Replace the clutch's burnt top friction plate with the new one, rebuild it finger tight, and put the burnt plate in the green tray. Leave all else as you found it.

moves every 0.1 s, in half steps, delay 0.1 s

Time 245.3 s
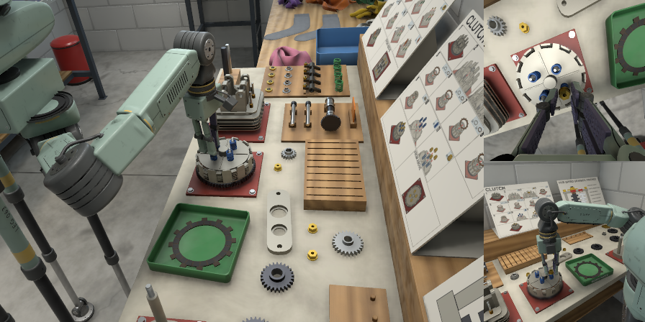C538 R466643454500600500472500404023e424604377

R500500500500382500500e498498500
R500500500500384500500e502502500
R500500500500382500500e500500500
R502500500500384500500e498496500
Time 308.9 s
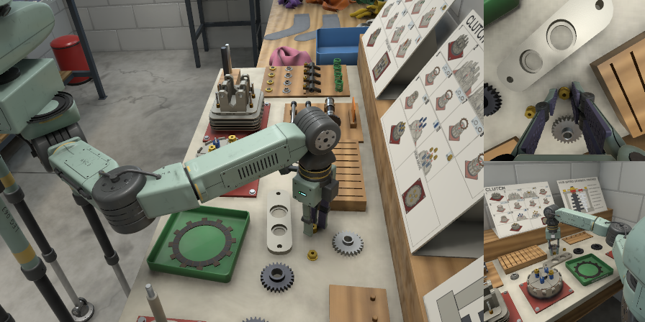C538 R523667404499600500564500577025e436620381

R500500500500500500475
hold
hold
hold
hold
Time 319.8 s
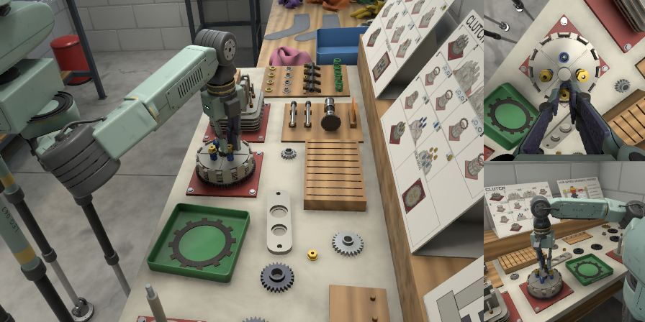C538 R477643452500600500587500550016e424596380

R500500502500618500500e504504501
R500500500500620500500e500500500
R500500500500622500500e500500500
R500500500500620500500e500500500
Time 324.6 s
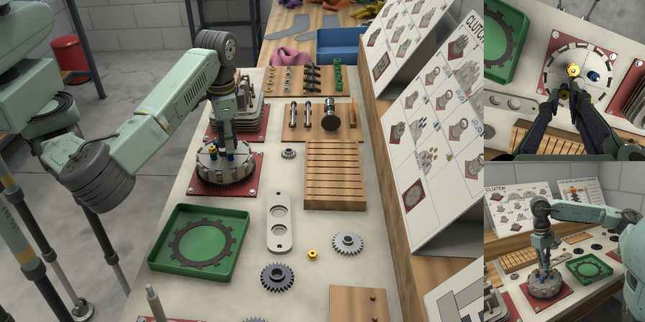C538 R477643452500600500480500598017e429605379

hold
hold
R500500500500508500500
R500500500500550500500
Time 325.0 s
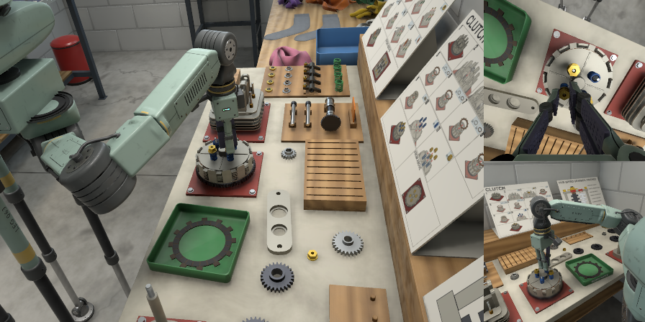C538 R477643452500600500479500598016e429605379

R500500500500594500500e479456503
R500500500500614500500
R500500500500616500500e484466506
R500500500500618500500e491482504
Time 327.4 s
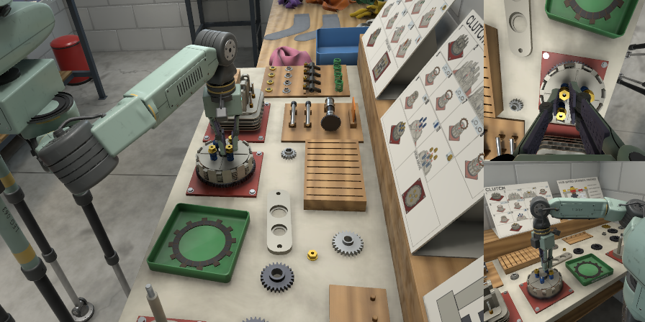C538 R477644452500600500401500510016e424594381

hold
hold
hold
R500500500500452500510e514528493
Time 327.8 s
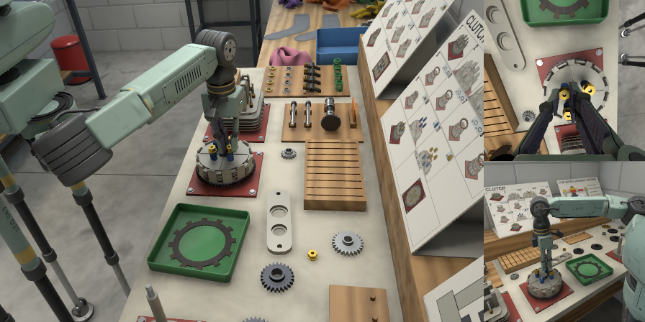C538 R477644452500600500405500531016e422591382

R500500500500404500507
R500500500500384500500
R500500500500384500500
R500500500500382500500
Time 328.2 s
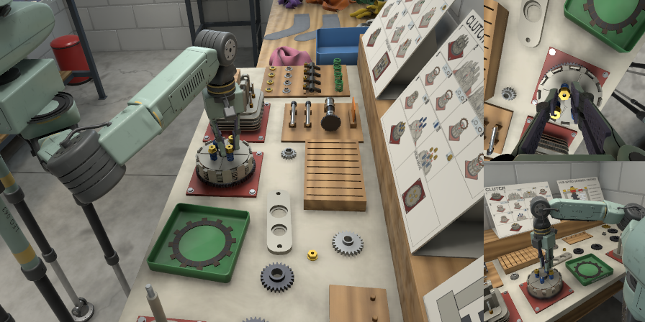C538 R477644452500600500407500464023e426599380

R502500500500384500500e511520499
R500500500500384500500e498496500
R500500500500382500500e500500500
R500502500500380500500e500500500
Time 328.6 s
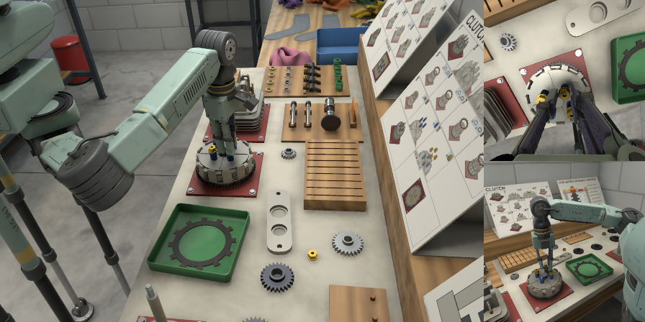C538 R477644452500600500478500402023e428604380

R500502500500384500500e502506499
R500500500500382500500e496494499
R500500500500380500500e498498500
R500498500500382500500e498498500
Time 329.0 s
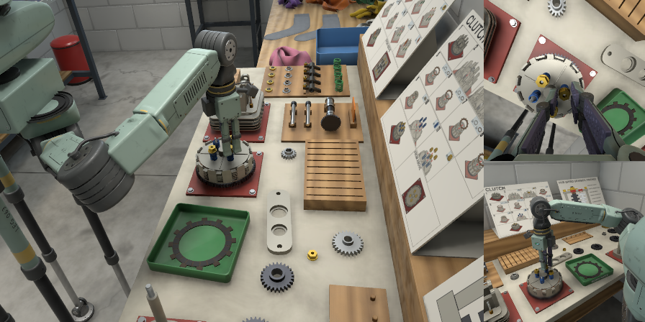C538 R477644452500600500560500420023e428604379

R500500502500384500500e498498500
R500500500500382500500e500500500
R500500500500380500500e498496500
R500500500500380500500e502508499
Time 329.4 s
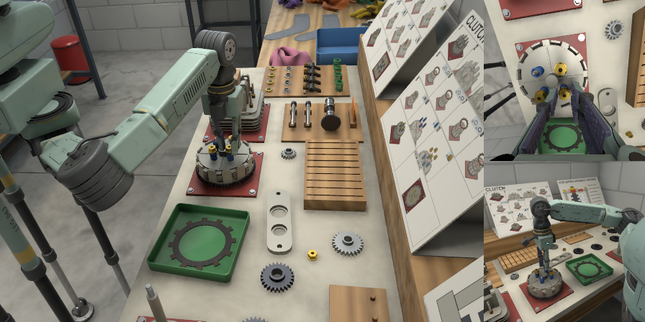C538 R477644452500600500600500494023e428603380

R500500500500382500500e500502500
R500500500500382500500e502504500
R500500500500382500500e500498500
R500500500500382500500e498496500
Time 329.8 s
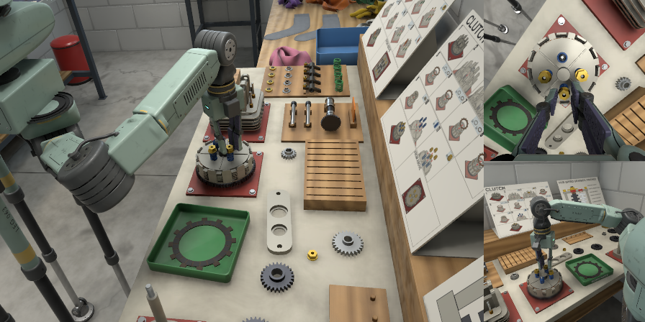C538 R477644452500600500576500565023e428604379

R500500500500380500500e500498500
R500500500500382500500e500494502
R500500500500390500477e501500502
R500500500500432500500
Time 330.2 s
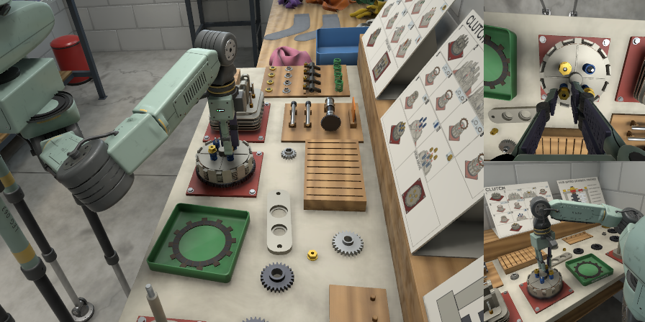C538 R477644452500600500490500600023e428604379

R500500500500474500500
hold
hold
hold
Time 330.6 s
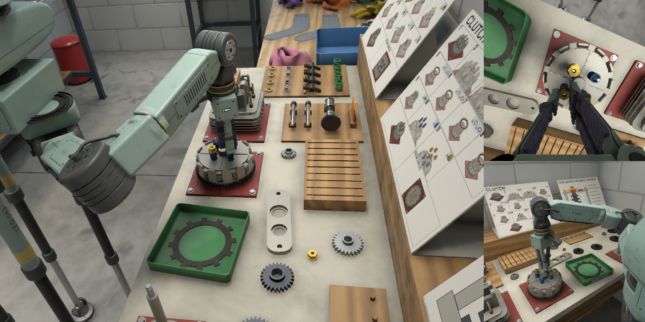C538 R477644452500600500479500598016e429605379

hold
hold
R500500500500508500500
R500500500500548500500
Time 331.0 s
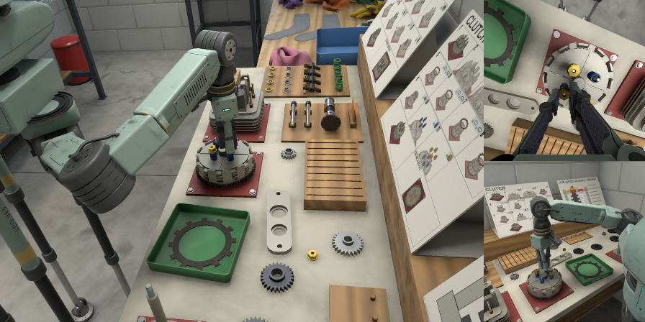C538 R477644452500600500481500598016e429604379

R500500500500592500500
R500500500500616500500e474446506
R500500500500618500500e482462506
R500500500500618500500e491480504
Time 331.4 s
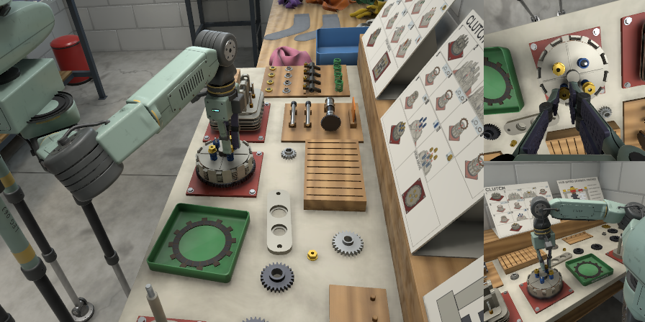C538 R477644452500600500545500589016e425598380

R500500500500616500500e498498500
R500500500500620500500e502506499
R500500500500620500500e502502500
R500500502500616500500e502502500
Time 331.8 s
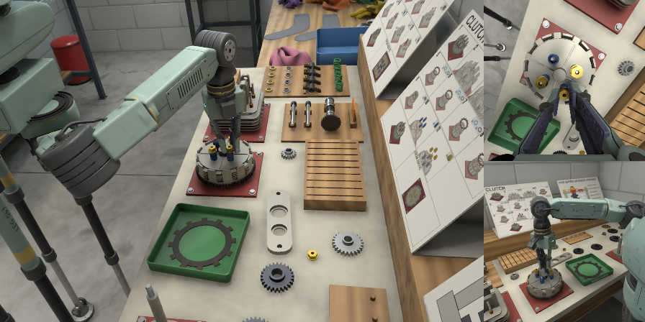C538 R477644452500600500597500523016e424596380

R500500502500618500500e498494501
R500500500500616500500e498498500
R500500500500620500500e502506499
R500500500500618500500e500500500
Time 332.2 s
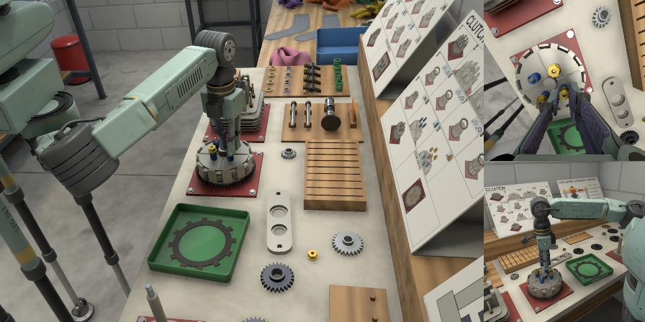C538 R477644452500600500580500440016e424595380

R502500500500618500500e502500500
R502500500500618500500e498494501
R502500500500618500500e500498500
R500500500500618500500e504508499
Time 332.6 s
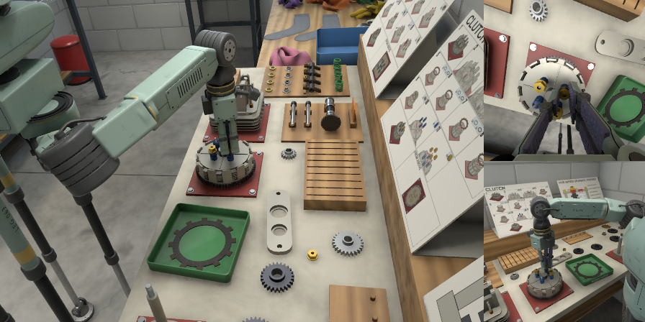C538 R477644452500600500505500400016e424595380

R500500500500616500500e500500500
R500500500500618500500e500500500
R500500500500616500500e500498502
R500500500500616500500e500498502
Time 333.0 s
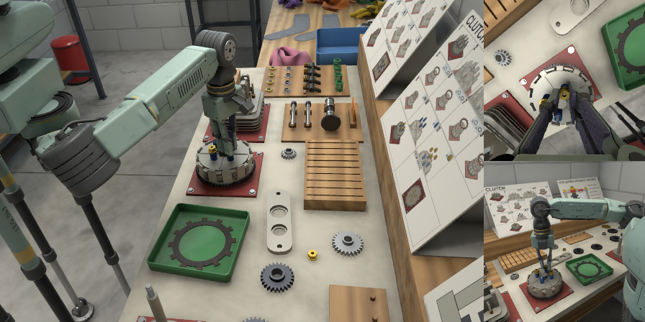C538 R477644452500600500428500431016e424596380

R500500500500620500500e495490503
R500500500500618500500e497490503
R500500500500610500500e492480506
R500500500500570500500
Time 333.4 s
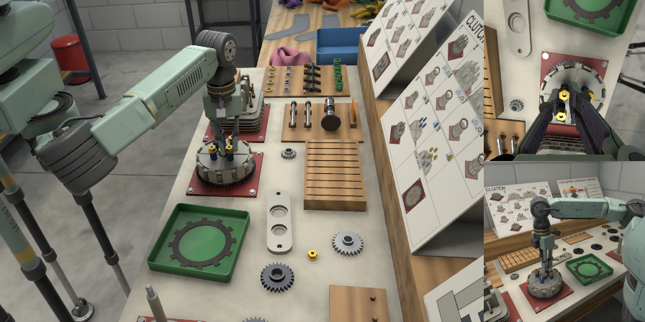C538 R477644452500600500401500511016e424594381

hold
hold
hold
R500500500500454500510
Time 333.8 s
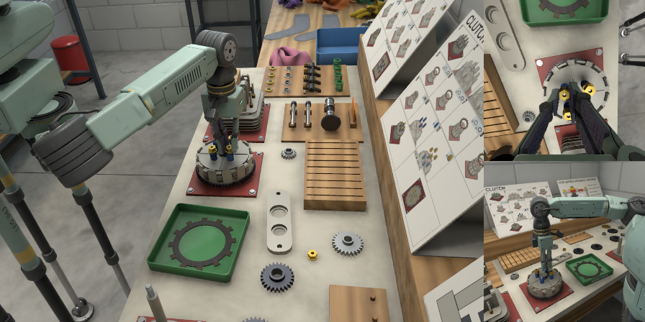C538 R477644452500600500405500531016e422592381

R500500500500408500507
R500500500500386500500e527554490
R500500500500388500500
R500500500500386500500
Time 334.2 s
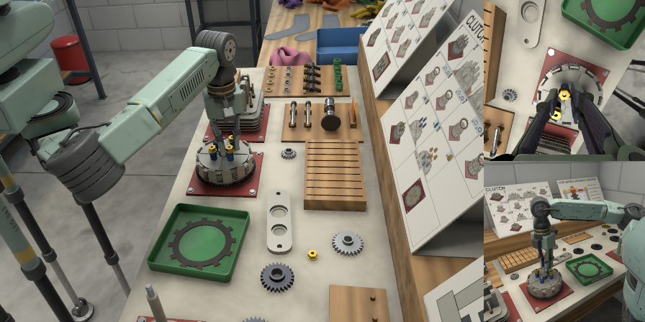C538 R477644452500600500405500467023e426598380

R500500500500388500500e508516500
R500500500500386500500e504506501
R500500500500390500500e500498500
R502500500500386498500e502504500
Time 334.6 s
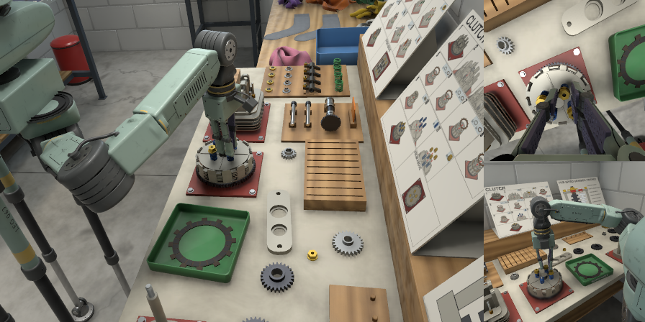C538 R477644452500600500460500408023e428604379

R500500500500386498500e498500500
R500500500500388500500e498494501
R500500500500388500500e500498500
R500500500500386500500e500500500
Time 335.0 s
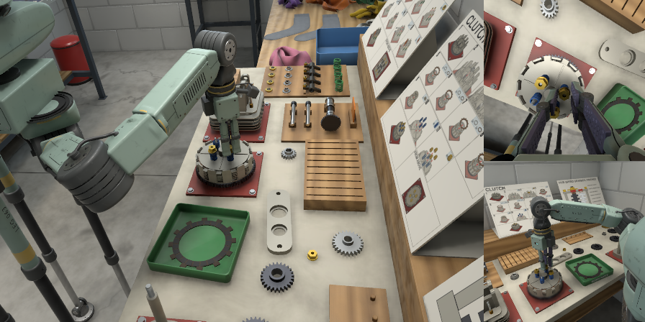C538 R477644452500600500542500409023e428604379

R500500500500388500500e502504500
R500500500500388500500e498494501
R500500500500386500500e502504500
R500500500500388500500e500498500
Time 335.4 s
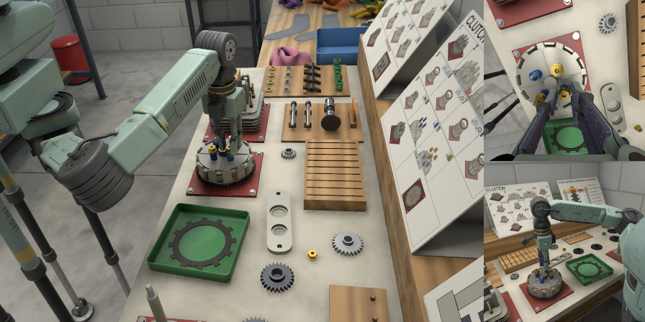C538 R477644452500600500598500480023e428604379

R500500500500388500500e500500500
R500500500500386500500e498496500
R500502500500392500477
R500500500500434500500
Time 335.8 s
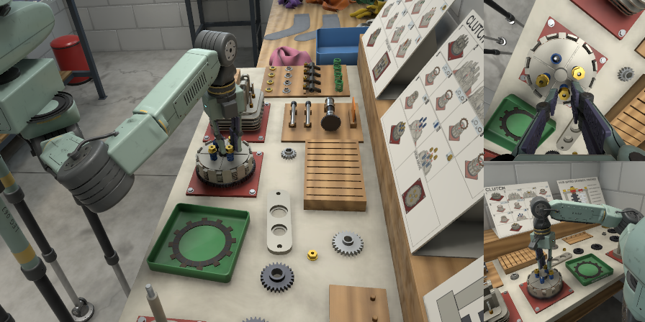C538 R477644452500600500581500558023e429605379

hold
R500500500500496500500
hold
hold
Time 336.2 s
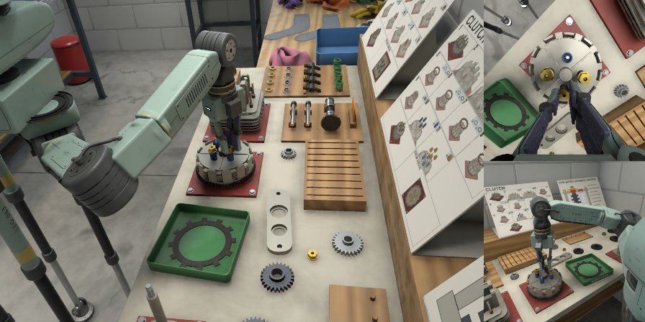C538 R477644452500600500575500566017e430606379

hold
hold
R500500500500508500500
R500500500500548500500e487474501
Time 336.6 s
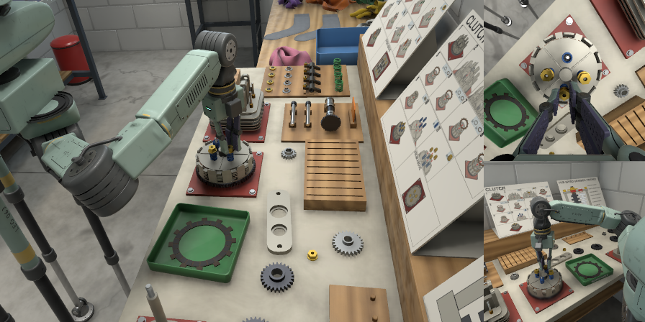C538 R477644452500600500575500566016e430607379

R500500500500590500500
R500500500500608500500
R500500500500614500500
R500500500500612500500e489478503
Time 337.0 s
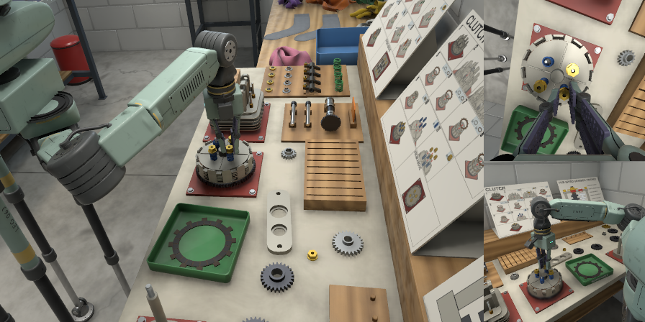C538 R477644452500600501600500496016e424597380

R500500500500614500500e497492503
R500500500500614500500e500496502
R500500500500616500500e502500500
R500500500500616500500e500496502
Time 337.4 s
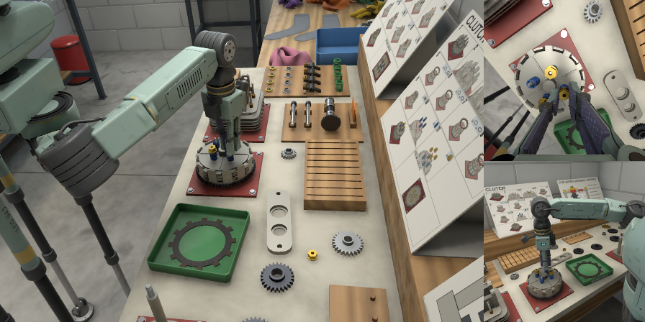C538 R477644452500600500571500430016e424596380

R500500500500612500500e501500502
R500500500500614500500e504506501
R500500500500614500500e504504501
R500500500500612500500e504504501
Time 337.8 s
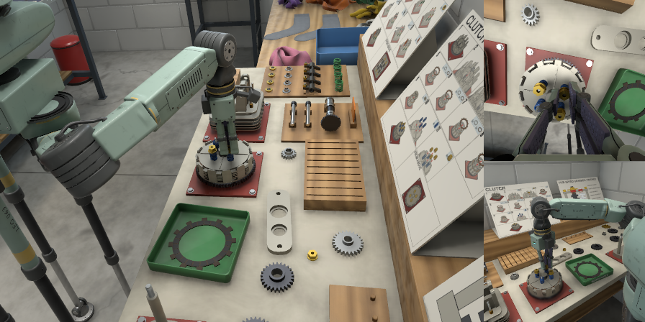C538 R477644452500600500495500400016e424596380

R500500500500616500500e500494502
R500500500500614500500e502500500
R500500500500614500500e501498502
R500500500500616500500e501500502
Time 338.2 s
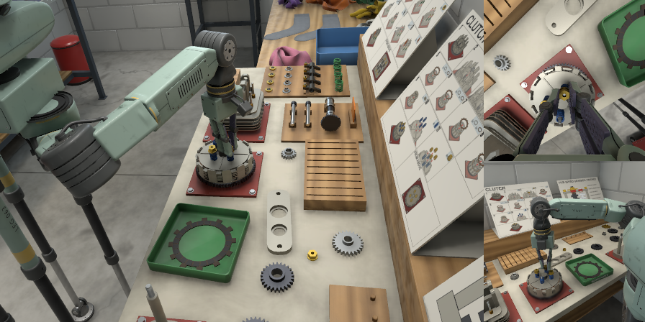C538 R477644452500600500422500437016e424596380

R500500500500608500500
R500500500500568500500
hold
R500500500500504500500
